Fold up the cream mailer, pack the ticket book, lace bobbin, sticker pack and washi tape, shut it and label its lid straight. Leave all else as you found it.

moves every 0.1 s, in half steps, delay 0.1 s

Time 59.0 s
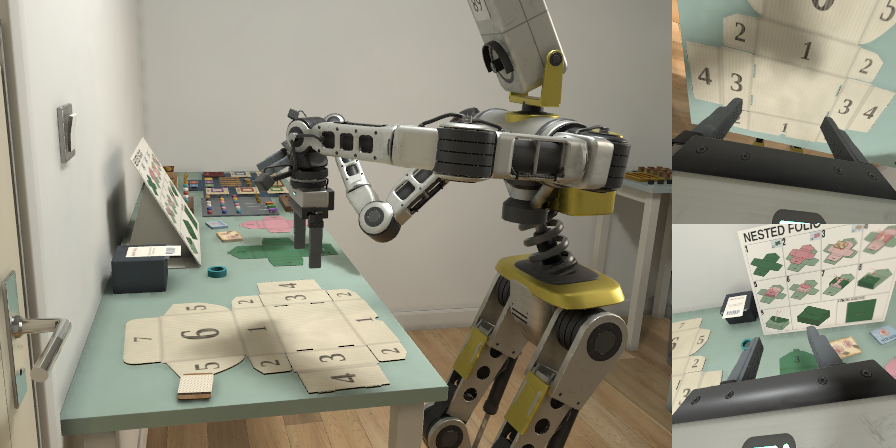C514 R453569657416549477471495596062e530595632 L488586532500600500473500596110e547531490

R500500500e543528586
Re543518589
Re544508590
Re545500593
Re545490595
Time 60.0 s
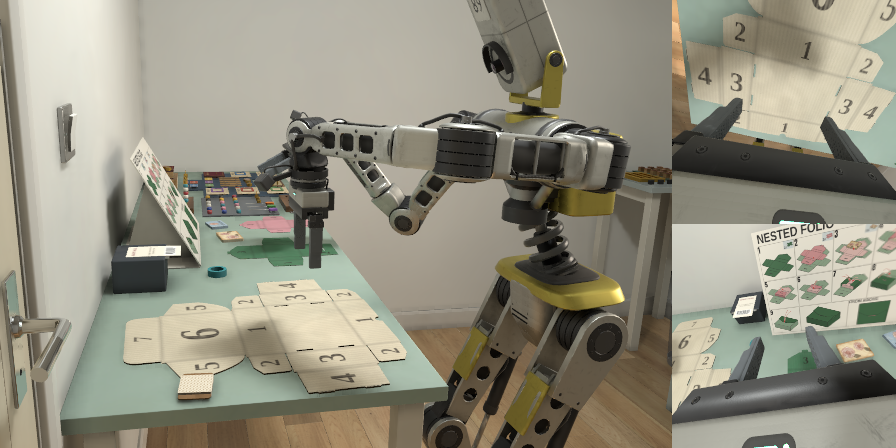C514 R455568651416545469465498594059e549598667 L488586532500600500473500596110e547531490

R558508386504454495500
R567510380504454495500
R573510379504454495500e502508481
R573510382504454495497e496508479
R574512391511454496500e484500488
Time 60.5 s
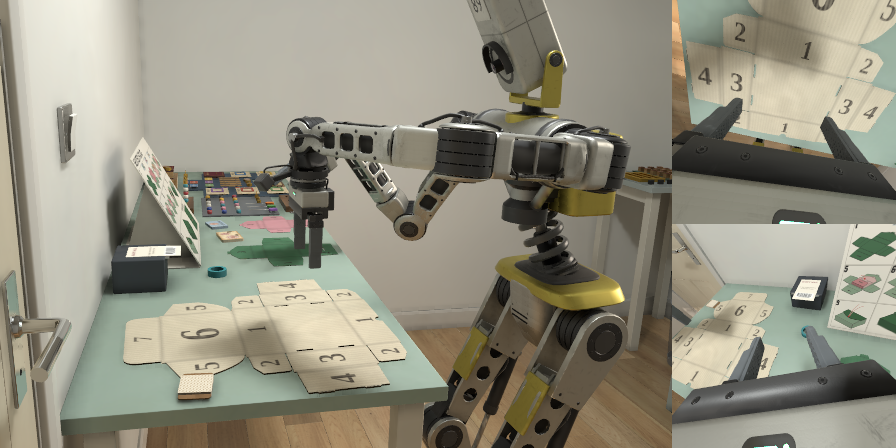C514 R472570617439548437428499570059e550600662 L488586532500600500473500596110e547530490

R574516401522456494491e471490495
R575520409536460495500e454476497
R576526415545464497492
R581530421552464497500e426448501
R585532426552464497492e413430501
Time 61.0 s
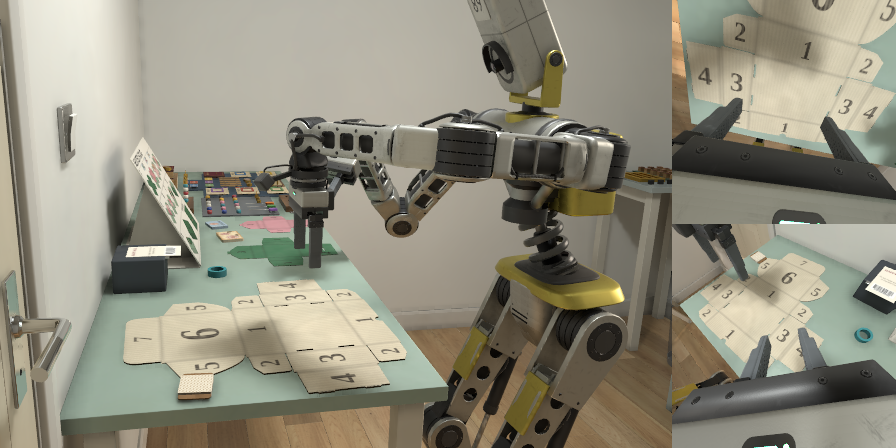C514 R493576592465569437408488537039e537593661 L488586532500600500473500596110e547530490

R587534436552466497500e409420490
R589536440551466499491e410420463 L500500500500500500480
R591538441551466499500e413420433 L500520500
R596540440551464496492e420420403 L500548497500498500500
R600540443552464497500e432418382 L500548497
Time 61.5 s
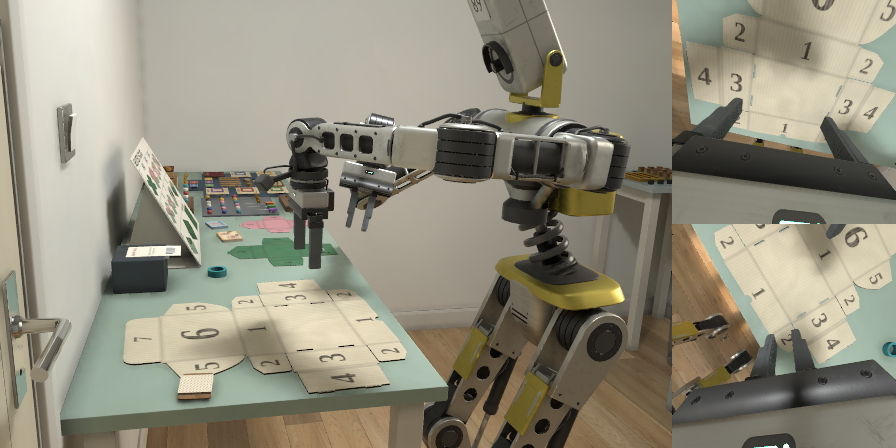C514 R516586575482593469402480498014e514572648 L488589532500600500472500596110e547533490

R600540448552466497500e450416365 L500522500
R573530468537476498500e474438399
R533514487517490498500e491472455
hold
hold
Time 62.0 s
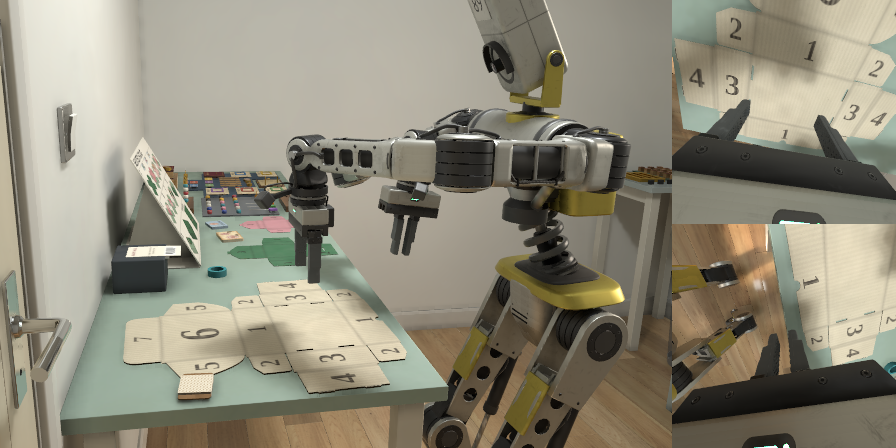C514 R534593566487599497405486473014e508560628 L488593532500600500472500596090e547534490

hold
hold
hold
R490532503501500496500e497496520 L492542497500518500500
R482564507503500490500e495490539 L486586495500536500500
R477580510504500488500e497494543 L485608493501544498500
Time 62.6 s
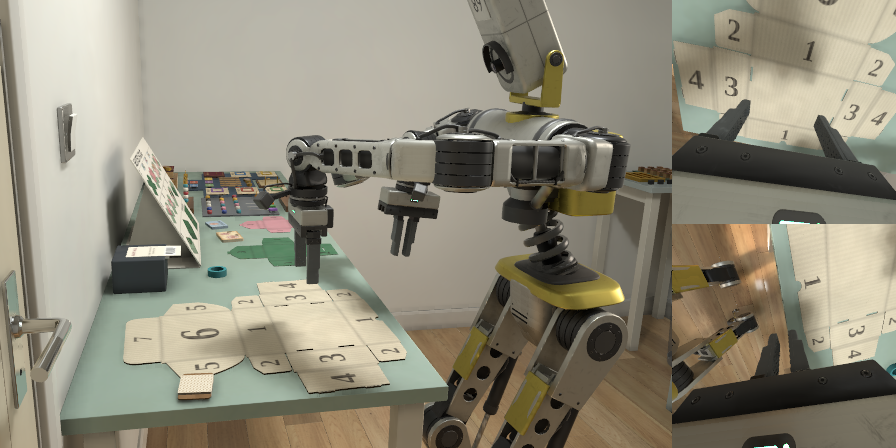C514 R533595566488599496405488473014e507560630 L488596532500600500476500597090e546536490

R479578511503500487500e505512536 L485600493500540500500
R480578513503500487500 L492584497500526500500
R481572511503500490500 L497564500
R488544506502500494500 L500548500
R496516502 L500538500
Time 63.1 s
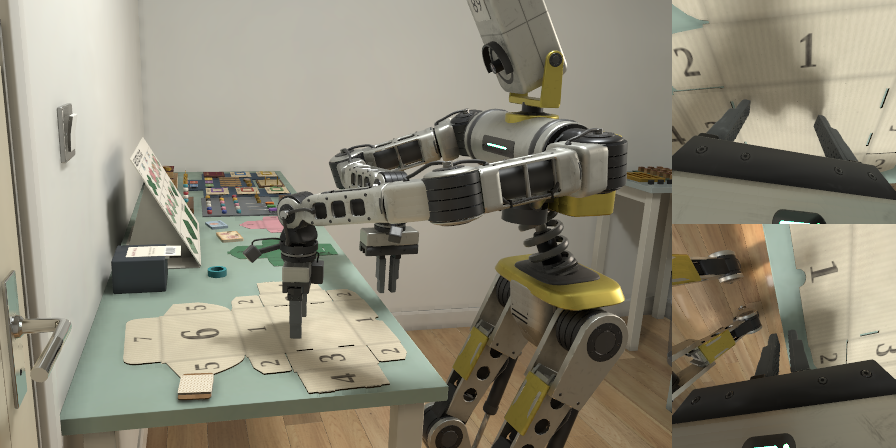C514 R527617569500600500404500473014e509564639 L485621531501600500504500600090e545550495

L501526498
hold
L501528498
hold
R497500500
hold
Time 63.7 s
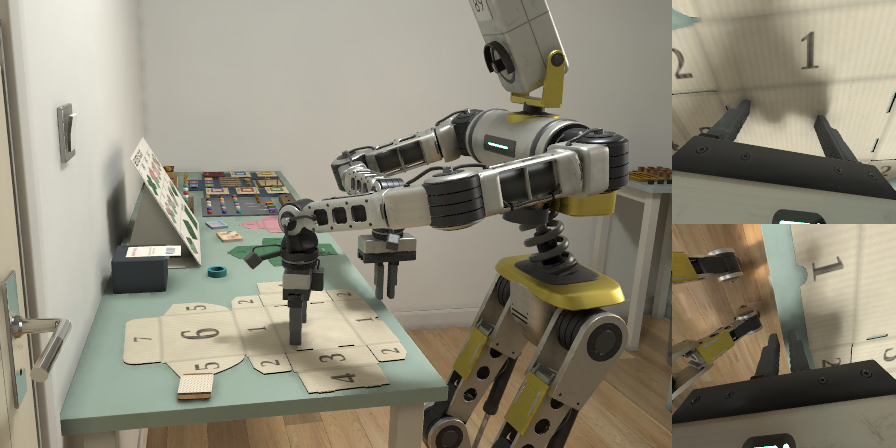C514 R527618569500600500404500473014e509564639 L485622531500600500504500600090e545550495

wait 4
R495500496
hold
R494502498
R496502499
hold
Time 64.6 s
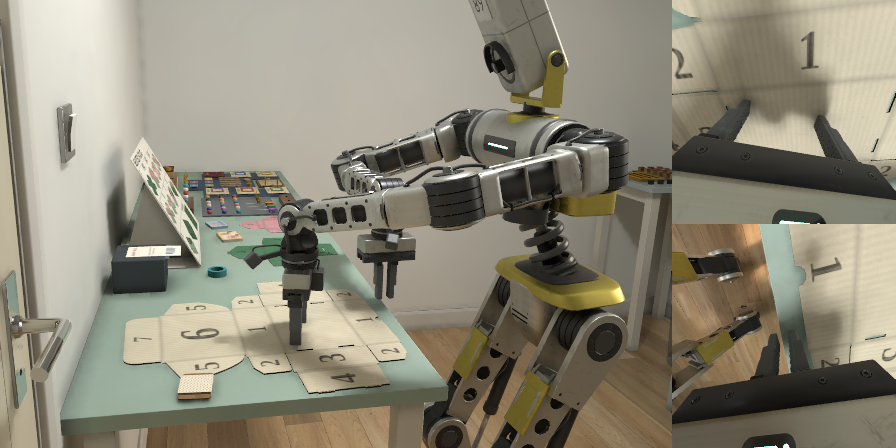C514 R527618569500600500404500473014e509564639 L485622531500600500504500600090e545550495

R496504499
R490516497
R484528495
R485526496 L501530498
R488518499
R484508495
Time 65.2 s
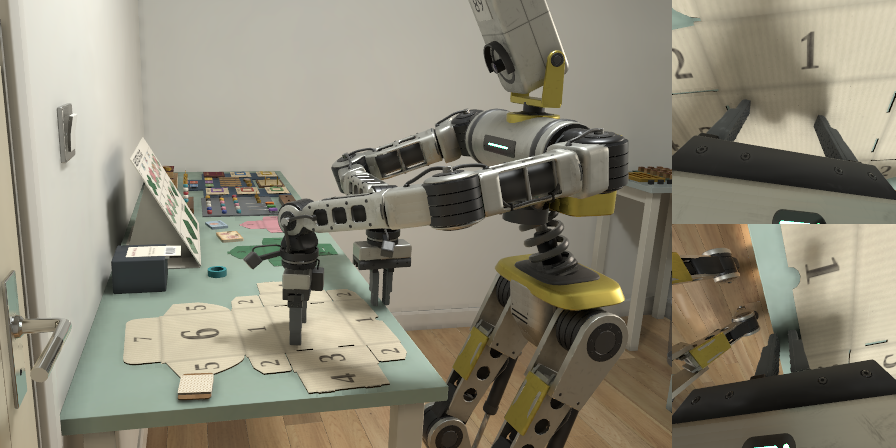C514 R525622569500600500404500473014e510566639 L485622531500600500504500600090e545550495

R478502493
R481498495
R485492496
R485478493 L503530500
R482466494
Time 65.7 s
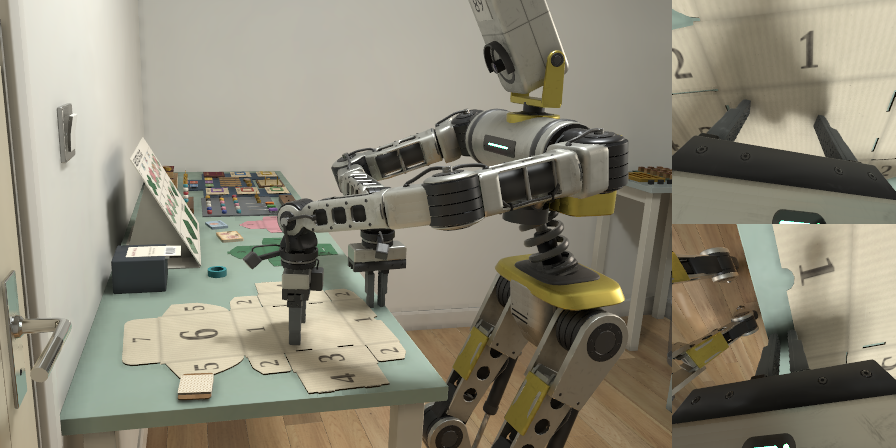C514 R522621568501600501404501472013e509565639 L484622531500600500503500600089e545550495

R475458490
R467456487498500503500
R459458484494500511500
R451464482493500520500
R445476480491500528500
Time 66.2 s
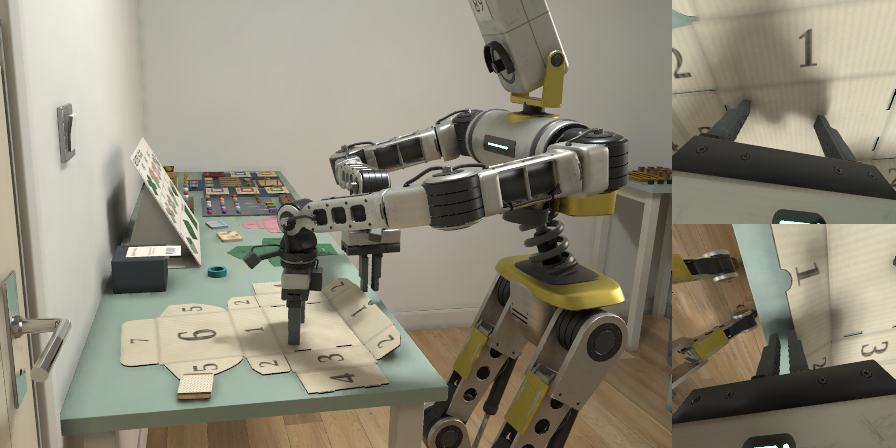C514 R517611567498600500404498472012e507559638 L484622530499600500503500600089e545550495

R437488480489502534500
R434502477488500539500
R433516479488500539500
R439536484490500530500
R444542487492500524500
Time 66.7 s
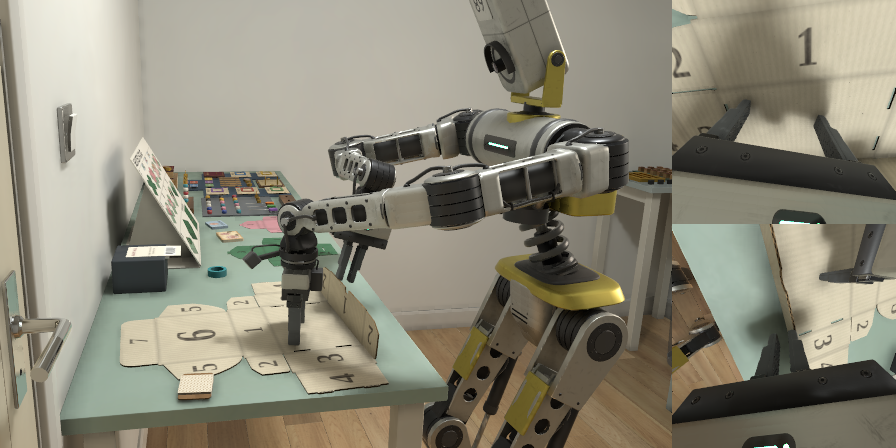C514 R503609562468594491410466474014e507558638 L484622530499600500503500600090e545550495

R462534494
R483524502500500503500
R526512528505500484500e501496518
R564504554509500469519e502492540
R572500571505500464500
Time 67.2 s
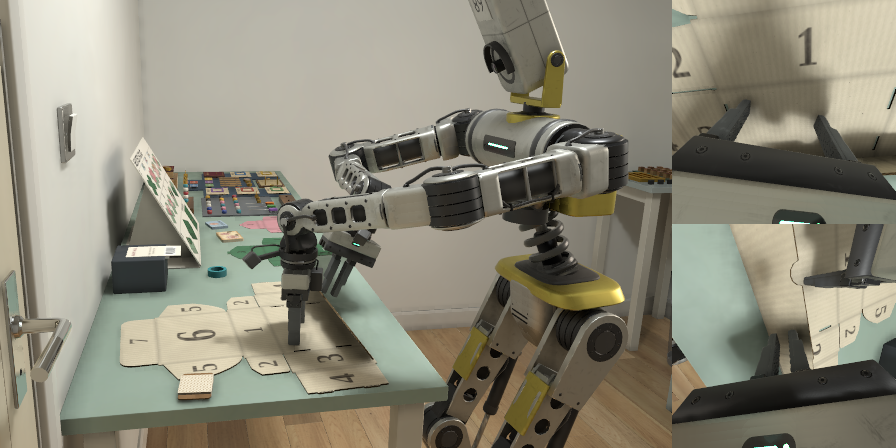C514 R502614565467594489410465474014e508559643 L484622530499600500503500600090e545550495

R563504579497500465540
R550512586487498467537
R527516584482496471500
R473512542486498482500
R422504490
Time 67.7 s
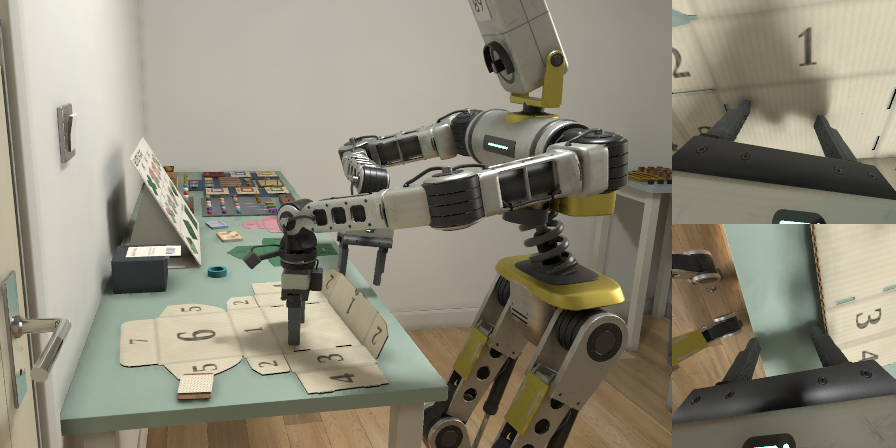C514 R514616585494598481404489473070e516559668 L484622530499600500503500600089e545550495

R422500450
R452508435
R486512426
R509510436501498498488
R516510449
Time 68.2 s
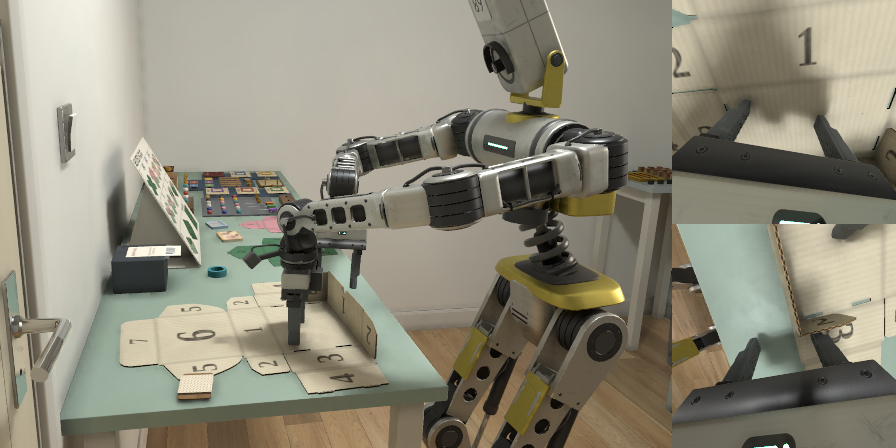C514 R502616573495598480404490474070e511560653 L484622530499600500503500600089e545550495

R510510465500500500464e492502468
R499510479
R490508487500500500480
R490506493
hold
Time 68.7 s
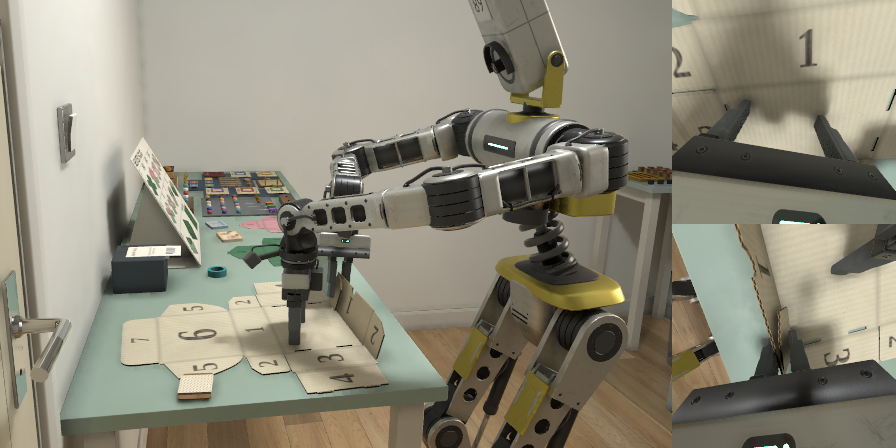C514 R502617566493598480404488474009e509560648 L484622531500600500503500600090e545550495

R506510499501498496497
R506510499501498496535
hold
R502508501500500497540
R493504512501500498520
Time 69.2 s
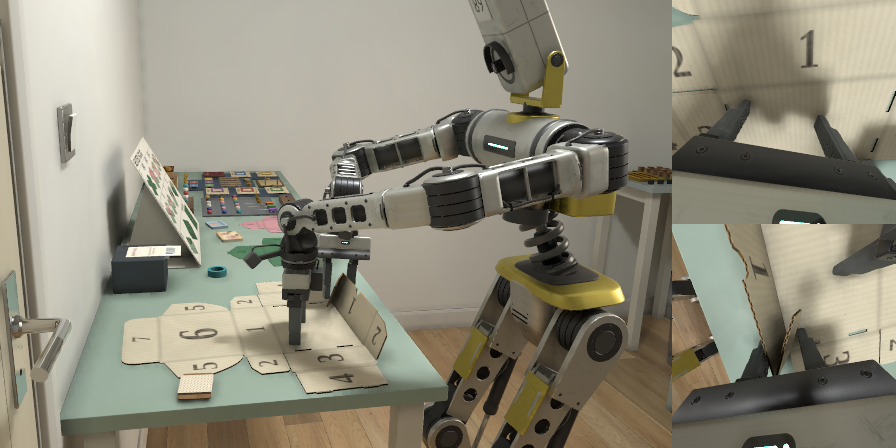C514 R503618566495598480404489473058e510561648 L484622531500600500504500600090e545550495

R483500525501500498496
R470496545
R461494561501504498487
R457494555509528495500
R457496540516552489488
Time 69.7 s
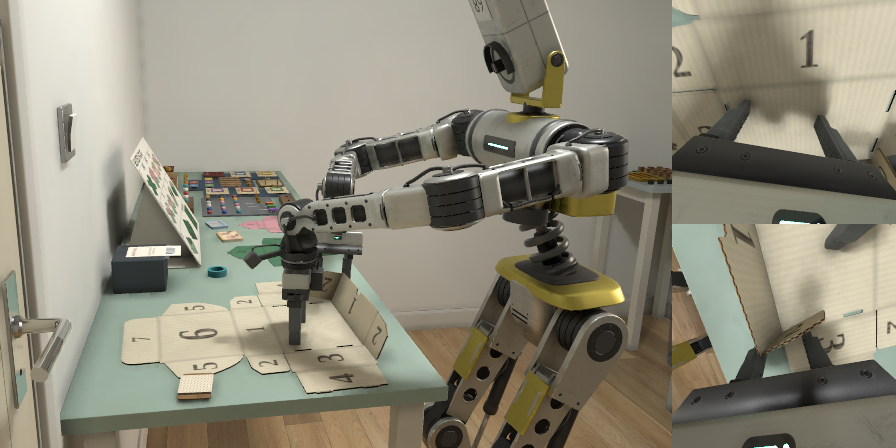C514 R497617576495598481403491477047e511559657 L484622531500600500503500600090e545550495

R454496527521566486500
R448498525523568487492
R441498520516570489500e489490471
R434500517508572493493e491490478
R425500513504572498500
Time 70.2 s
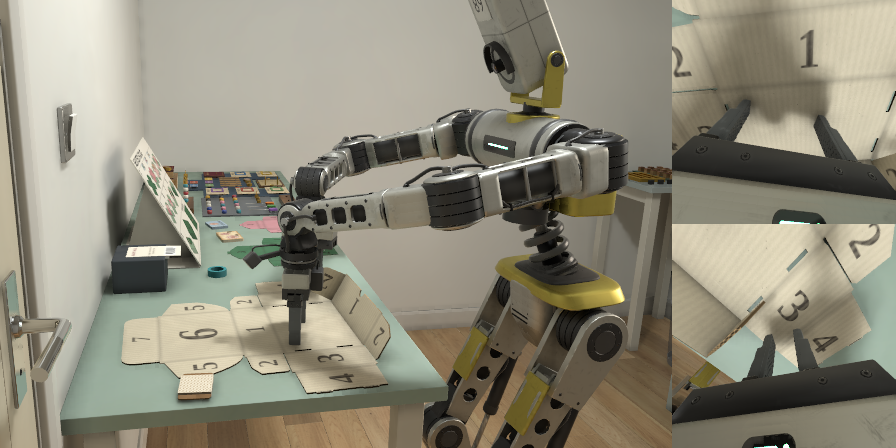C514 R484615583500600499407500536020e509557651 L484622531500600500503500600090e545550495

R417500509502572501494
R415502503500572500500
R414504497500572500500
R413510491500572500500
R421518487500566503500
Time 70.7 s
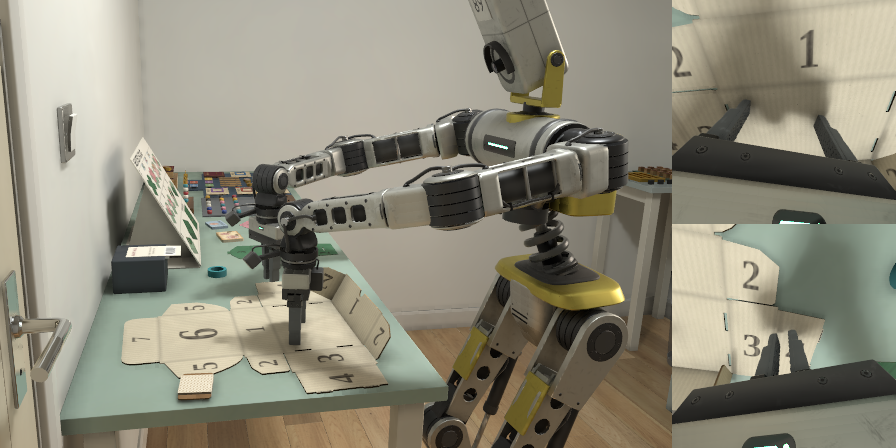C514 R465615585501600499444501583014e507557643 L484622531500600500503500600090e545550495

R450516489502542501500
R479508494
hold
R497504500499498502500
hold
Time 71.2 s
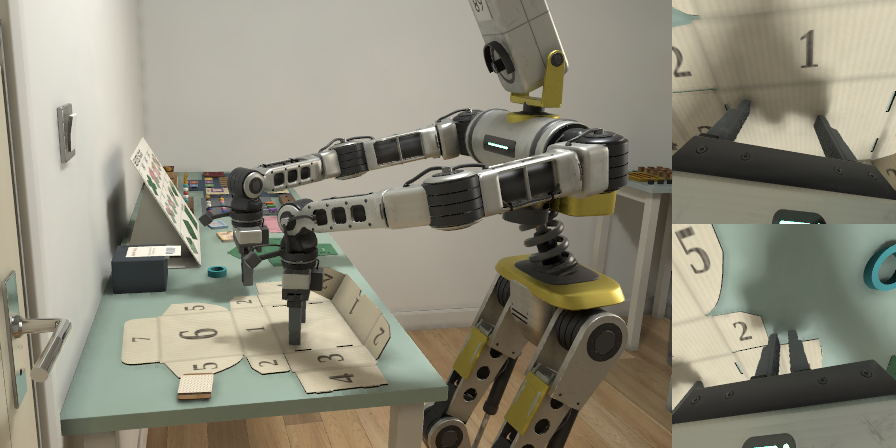C514 R454617584500600500473500596014e506556632 L484622531500600500503500600090e545550495

hold
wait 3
R498506499
hold
hold
hold
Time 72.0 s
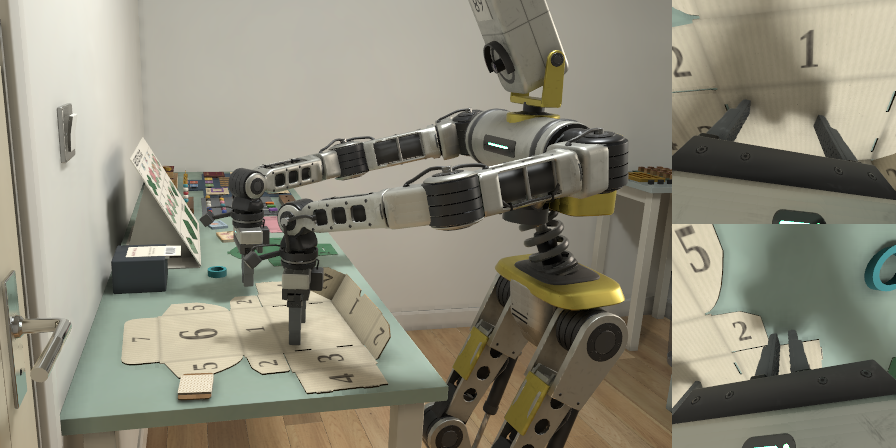C514 R454618584499600499472500596014e507557633 L484622531500600500503500600090e545550495

R496520495
R495534491
R496532492
R497518490
R500510487
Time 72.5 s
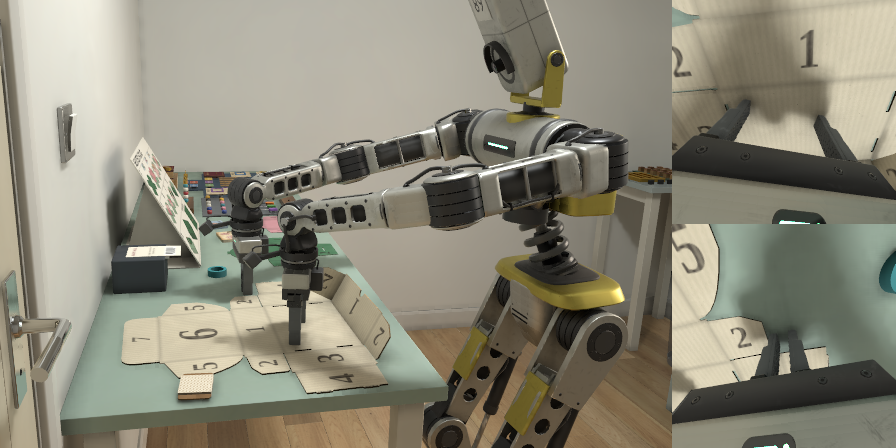C514 R454622582500600500472500596014e507559630 L484622531500600500504500600090e545550495

R503506480
R502502481
R503496487498500499500
R501482486491500498500
R503468482482500497500
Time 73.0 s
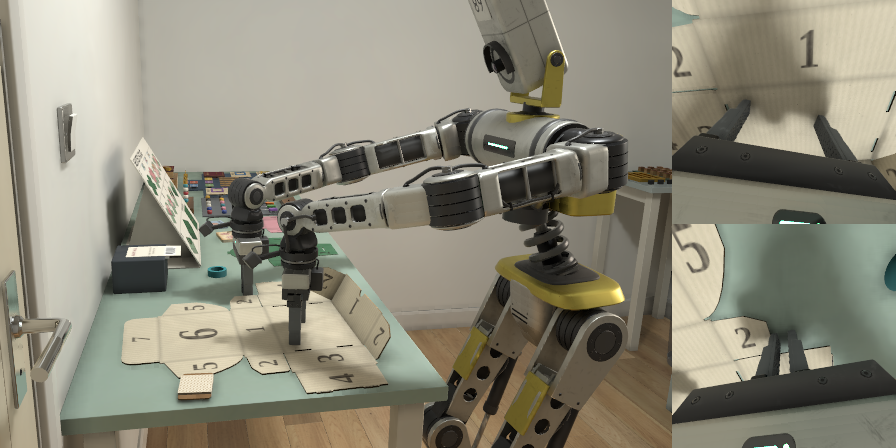C514 R454621581500600499473501596013e507558630 L484622531500600500504500600090e545550495

R505462474474498495500e497488533
R507462468466498494500
R510466455463498492500
R513472447463500492500
R515482441465500493500
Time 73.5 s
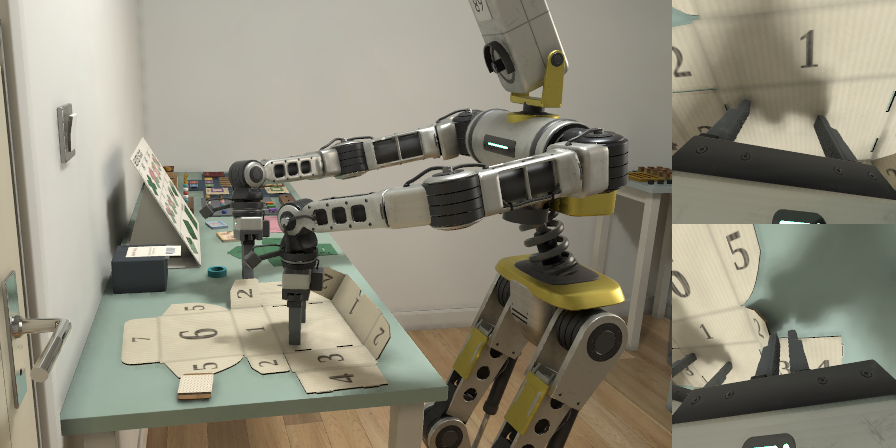C514 R456612575504597475473525593013e507557636 L484622531499600500503500600090e545550495

R513486444468500496500
R513496444478500499500
R512504441492500501500
R511518446501502508500
R511530453509504515500
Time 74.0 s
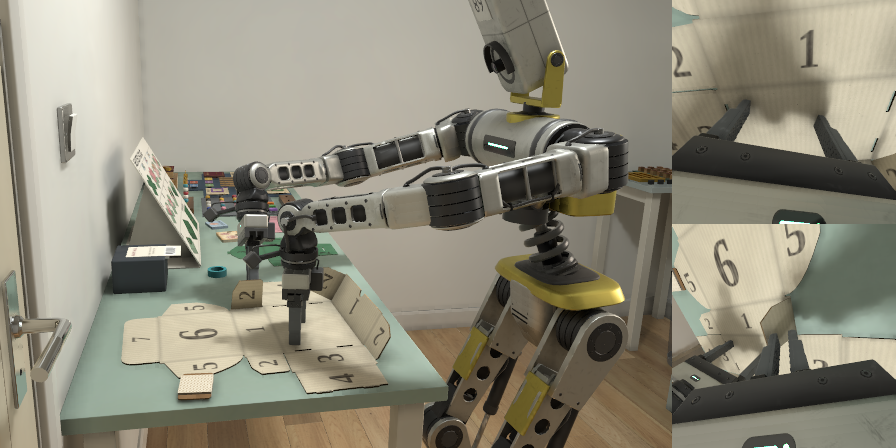C514 R460610559503591458473541587014e508561634 L484622531500600500503500600090e545550495

R511540460517504518500
R508542466521502516500
R506538476513502510500
R503530487
R499520494
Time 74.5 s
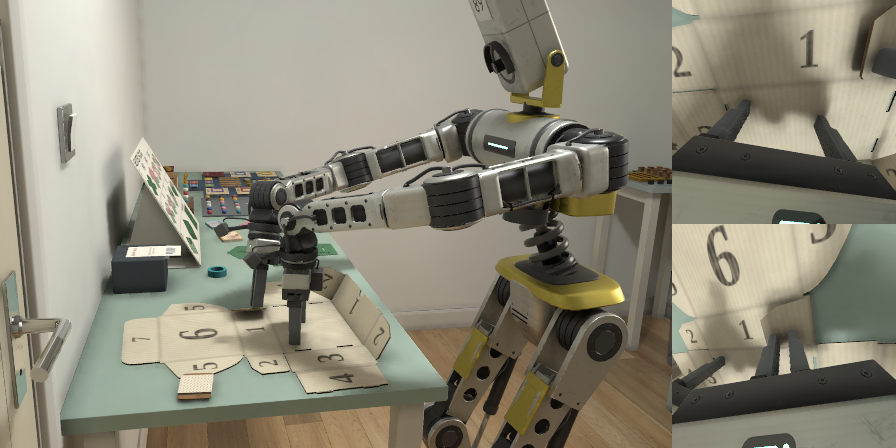C514 R463619551492595469472528592014e509563627 L484622531500600500503500600090e545550495

R496506502501500498500
R488472531508500496500e491474515
R478442569515500494500
R470440598522500491500
R475464612529500492500
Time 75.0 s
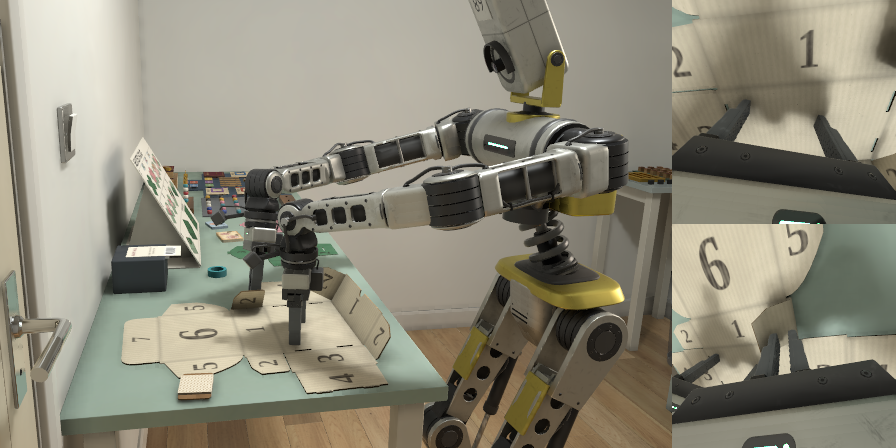C514 R460610564495597478472520594014e507557632 L484622531499600500503500600090e545550495

R492490622530500493500
R512508625530498493500
R527522622522500494500e511496587
R535530612512500497500
R544540607
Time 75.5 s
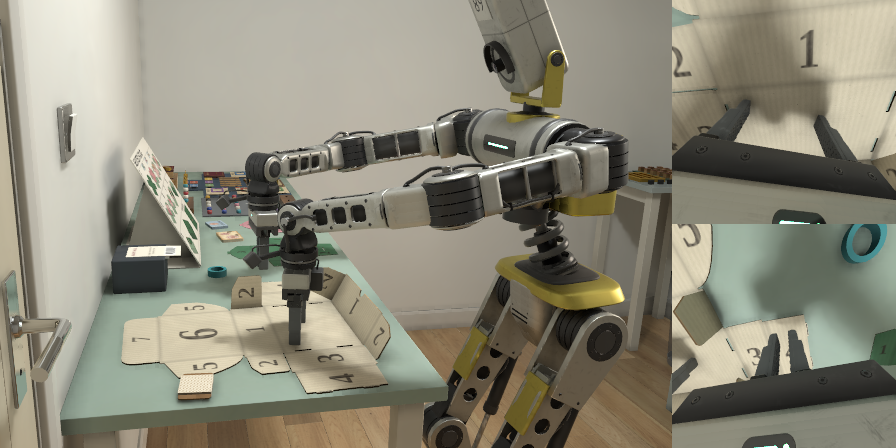C514 R464611596499600499473501596014e509555652 L484622531500600500503500600090e545550495

R546546594
R533548553
R513546510
R500534490
R497520490
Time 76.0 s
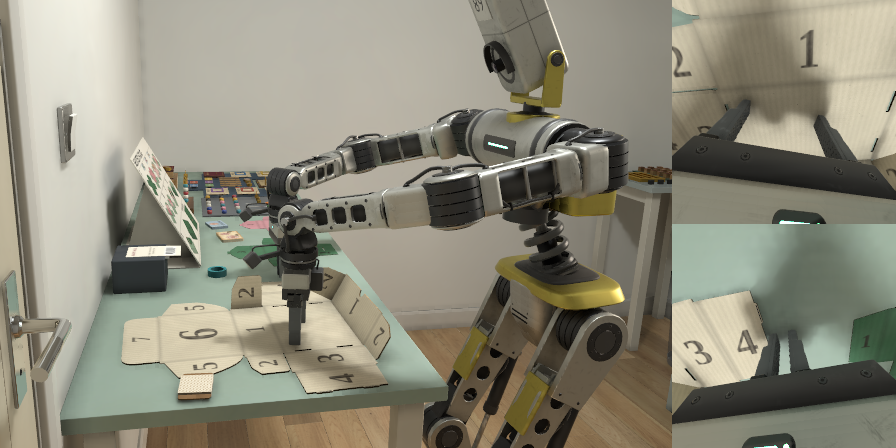C514 R471622607500600499473500596014e515559664 L484622531500600500503500600090e545550495

R501508486
R503506480
R503502480
R501494486
R501476486
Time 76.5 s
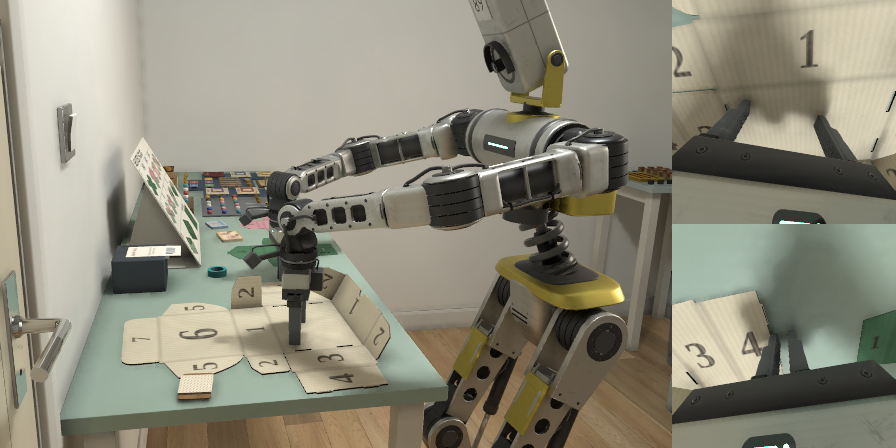C514 R471622606499600501473499596013e514559663 L484622531500600500504500600090e545550495

R503456480
R507444465
R509448459
R500486487
R490534523e508504516
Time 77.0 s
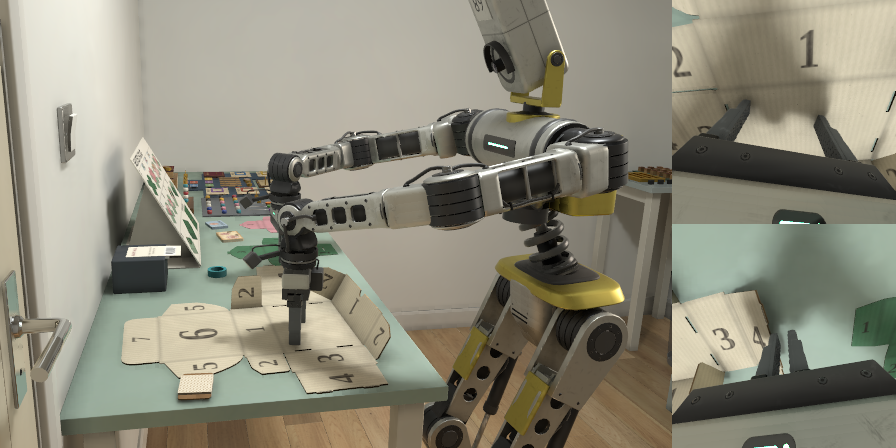C514 R473611602499600501473499596013e512556661 L484622531500600500504500600090e545550495

R488562531e511512519
R493560515
R498540496
R501514486498500499500
R501488483490500497500
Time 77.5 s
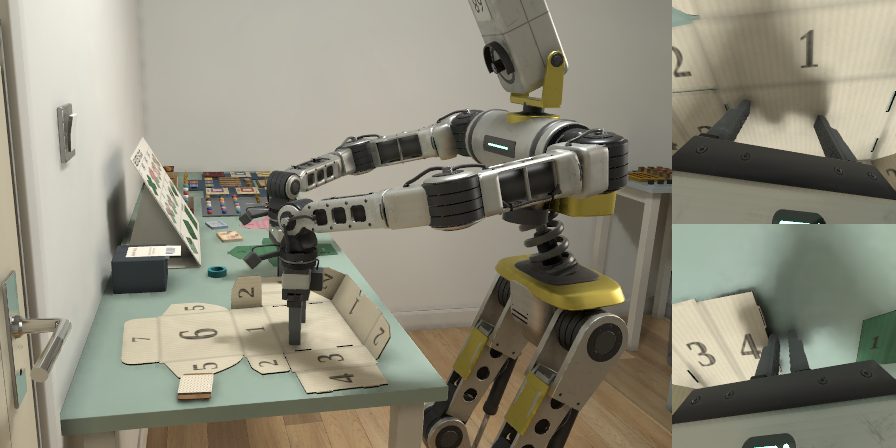C514 R471622606500600500473500596013e514559663 L484622531500600500504500600090e545550495

R503468477478500493500
R506458469466500489500
R508456460460500489500
R511458450465500490500
R513458444473500492500
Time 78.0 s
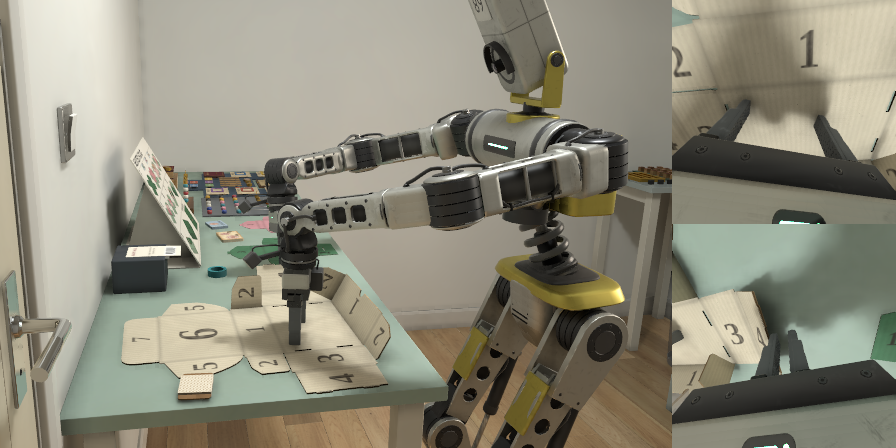C514 R473613600506597476474525593013e516558667 L484622531500600500504500600090e545550495

R516458437488500496500
R516458434503500500500
R518460428510500503500
R517464425515500504500e469478436
R520478422515500504500e471480430
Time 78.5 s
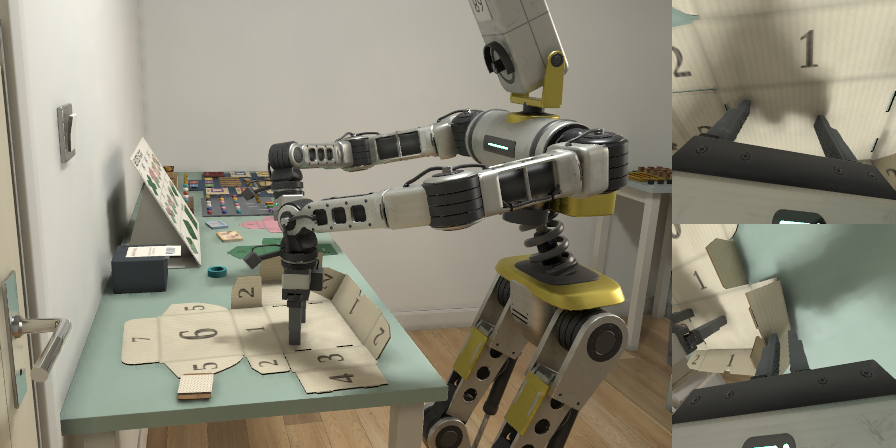C514 R478601582507596475474526593013e510555657 L484622531500600500504500600090e545550495

R520494422510500503500
R517512425
R517522429
R513528444
R509530459501500498500
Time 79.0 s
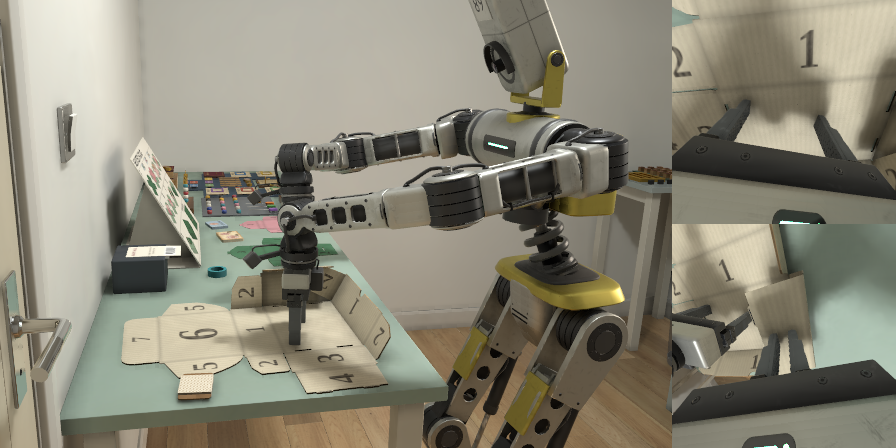C514 R484602563505598479473522594014e507555641 L484622531499600500504500600090e545550495

R504534475
R499530492503500500500
R490492520509500502500
R485450539516500502500
R489412527525500507500e488436483
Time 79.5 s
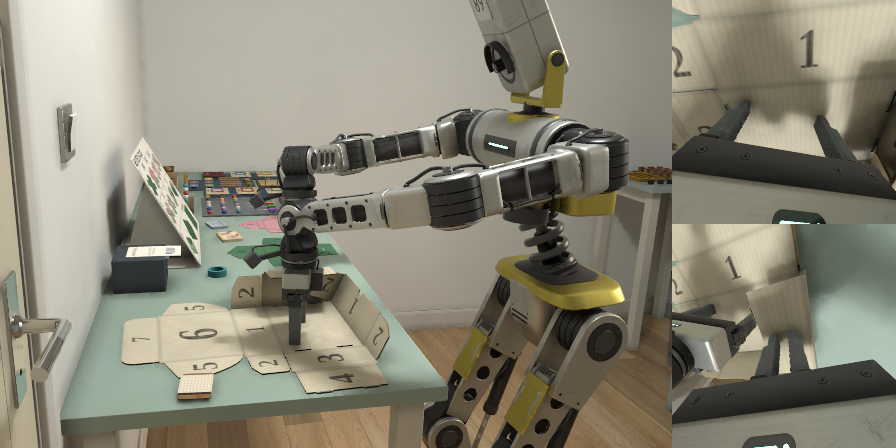C514 R483598563504599485473516595014e506553638 L484622531500600500504500600090e545550495

R495402506531500509500e488426453
R498436496524500506500e495450461
R496478499e499482484
Re500496500
hold
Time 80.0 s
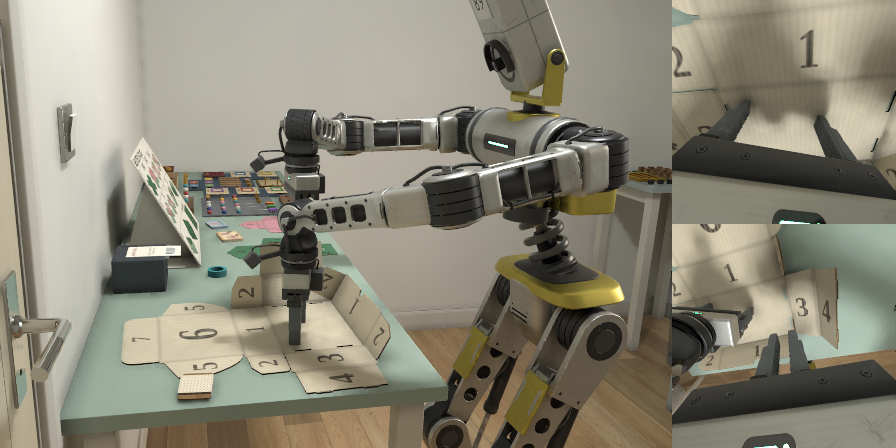C514 R483585564500600500473500596014e504543632 L484622531500600500504500600090e545550495

hold
hold
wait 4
L505476496501506498493
L510424493501514498486
L519392485500530500500
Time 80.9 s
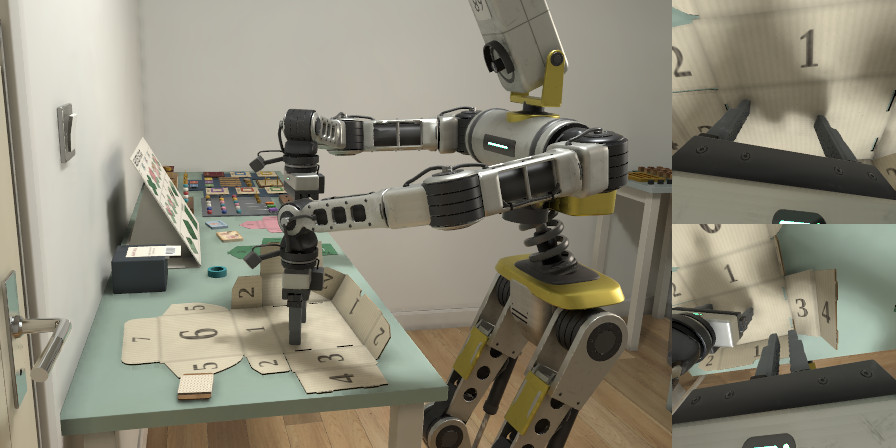C514 R483585564500600500473500596014e504543632 L485618530501600500507500600076e546547493

R501500496500500500539 L542400475500548500495e527442445
R500514470 L573424458500562500500e550452422
R501530446500498500540 L600444446500568500500
R505544441500498500540 L615470449500570500500
R503556450500500500540 L621492462500572500500
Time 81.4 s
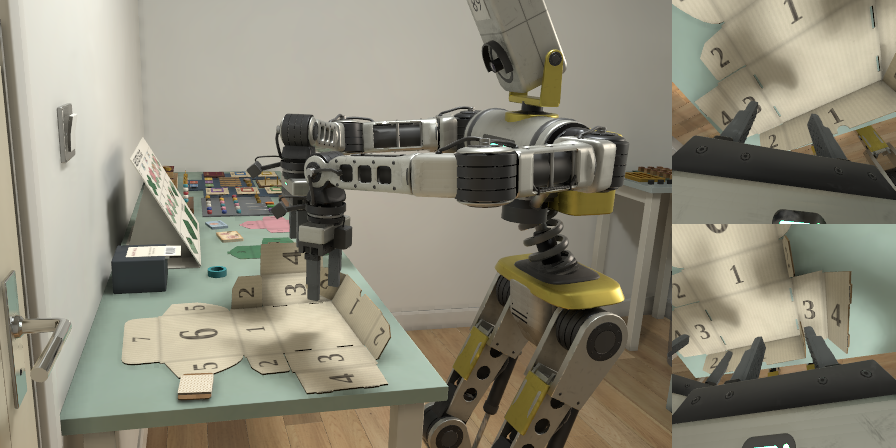C514 R483589556500600500472500596070e505544623 L502597520499600500553500585071e560536472

R501568463499500502515 L625504475500572497500e584496433
R502580468499500502508 L627510482500568500500e588496442
R503598477e511542476 L614528489507562510500e601512444
R502608484 L592552495515552519500
R500590493 L550582498517534521500
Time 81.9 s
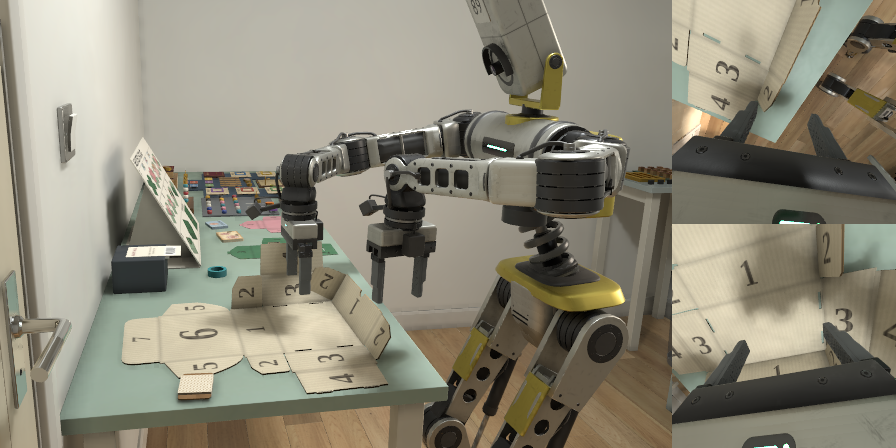C514 R483610548500600500473500596104e508555615 L533600515494600504592504539071e585539457

R501570498 L513600500513516515500
R498550499 L497570500508506509500
R500540500 L490526497503502502500
R500532500 L447502487
L403500481
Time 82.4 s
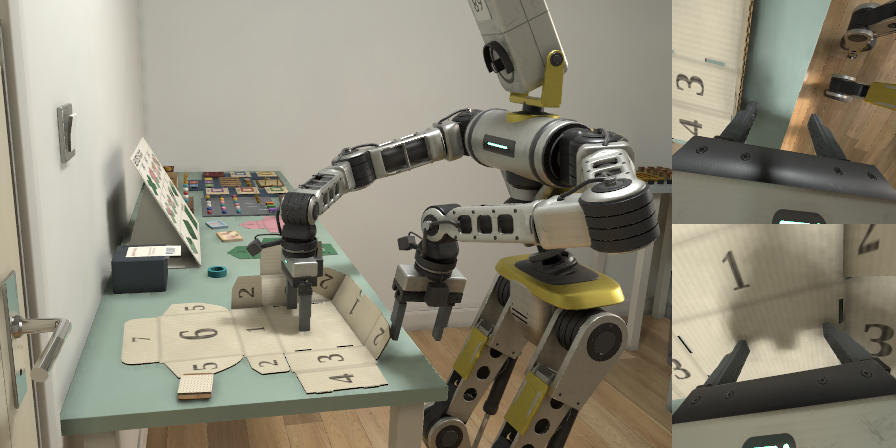C514 R484622547499600500473500596104e510559614 L536616515485598514595511528071e589545456

L399500500e428498528
L421506530e427502532
L448510551e433504534
L473508555500500500488
L487508546
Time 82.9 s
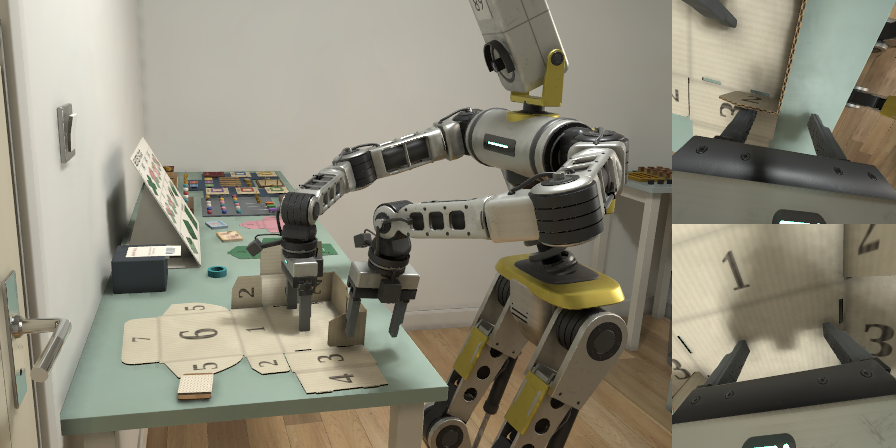C514 R484622547499600500473500596104e510559614 L517616520485598513595510528070e572546463

L490510533500500500467
L488510516
L486510505501500498480
L488506499
L499506502501500498497
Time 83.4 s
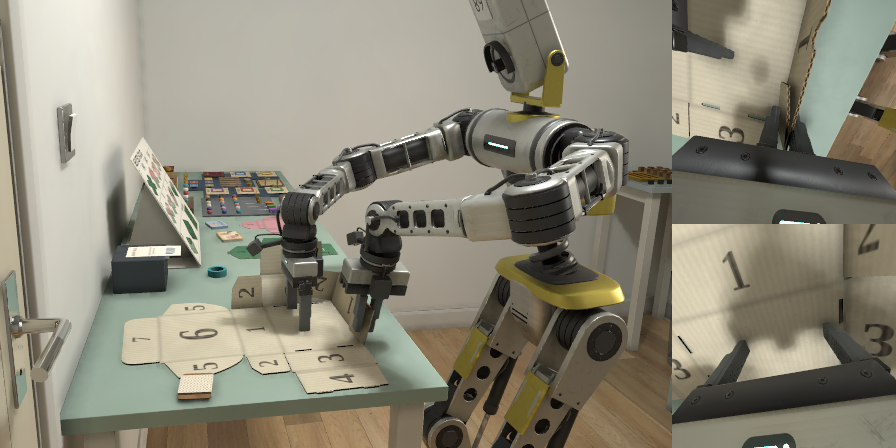C514 R484622547499600500472500596103e510559614 L513617526484598513595511529009e568547466

L502506501501500498500
L503506502501502496537
L503506502501502496500
L501506498501500498540
L499504484501500498520
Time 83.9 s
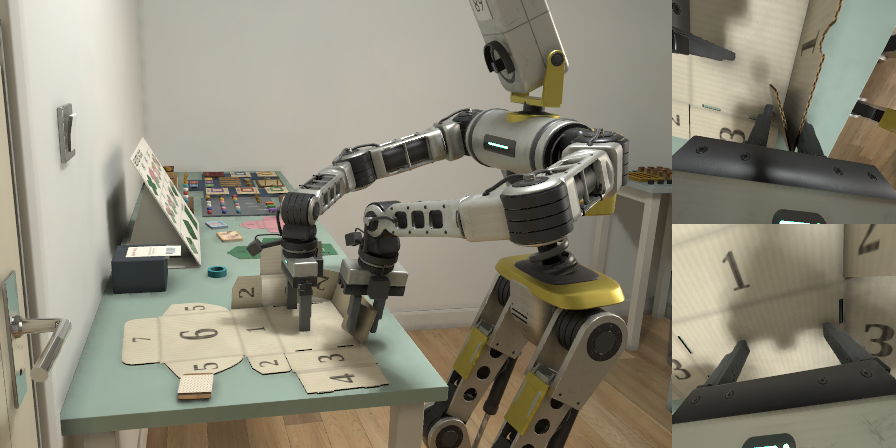C514 R484622547499600500472500596103e510559614 L514618526485598513595511528055e568547466

L500502467
L500498444501500498494
L499494429500496497482
L492494431495472491500
L484494442491446483489
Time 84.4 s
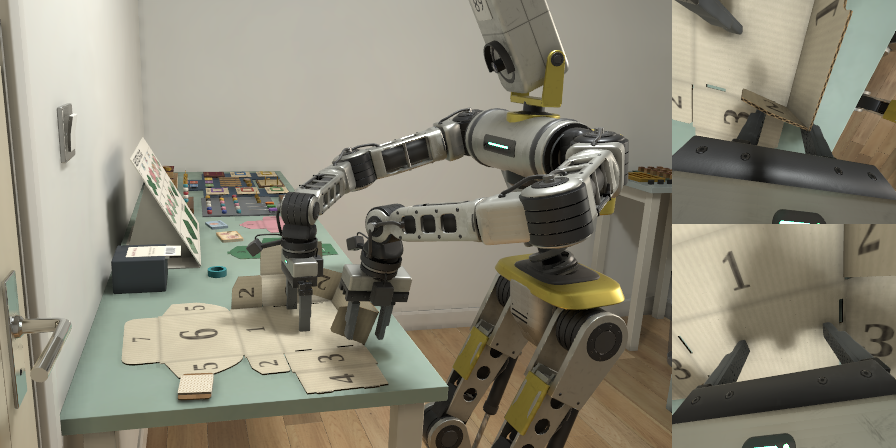C514 R484622547499600500472500596103e510559614 L514617514486598512594510532046e575546462

L475496450490434477500e469486517
L469498451490432477492
L461500449492432484500
L453500449497430490492
L443500449498428496500
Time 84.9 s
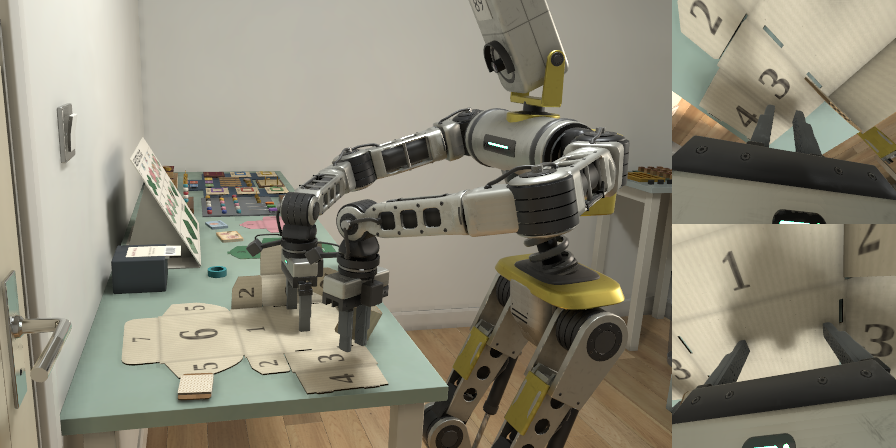C514 R484622547499600500472500596103e510559614 L507615500499600500560500580019e568544466

L435502447498428499495
L428502452500428500500
L426504455500428500500e453502542
L425512463500430500500
L426518468499434502500
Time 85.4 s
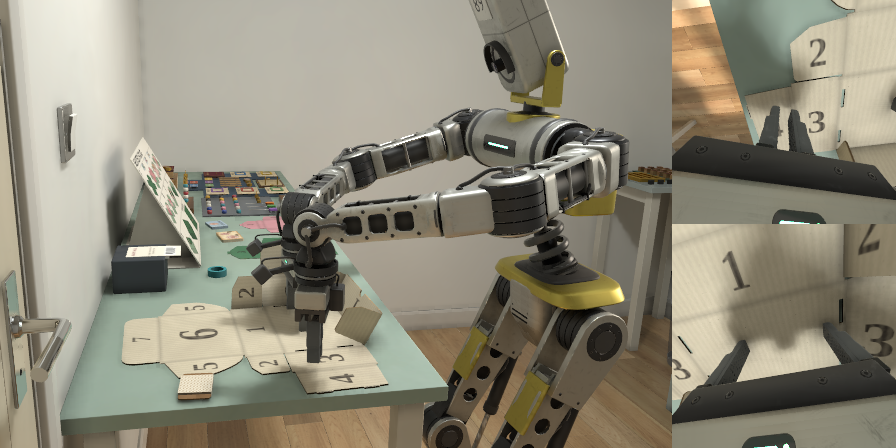C514 R484622547499600500472500596103e510559614 L490615488501600500498500600014e557546476

L450516479500456500500
hold
hold
L497504498
hold
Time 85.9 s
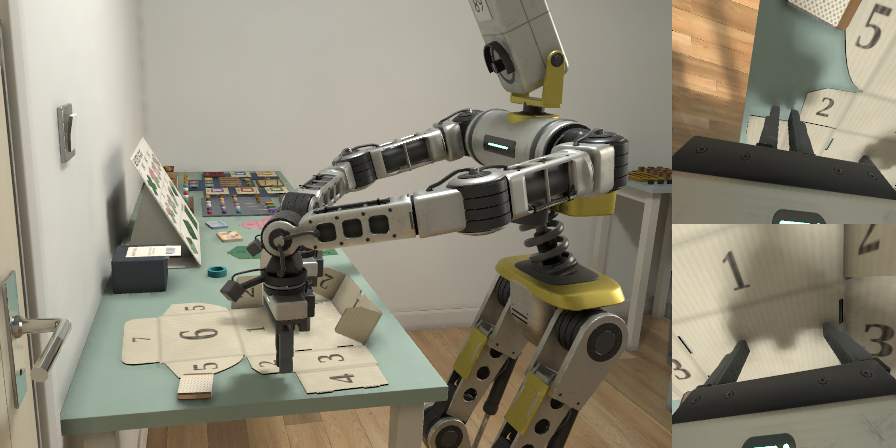C514 R484622547499600500472500596103e510559614 L482617485500600500472500596014e552548483

L497518500
L498534503
L496534505500500500500
L494522505
L491510511
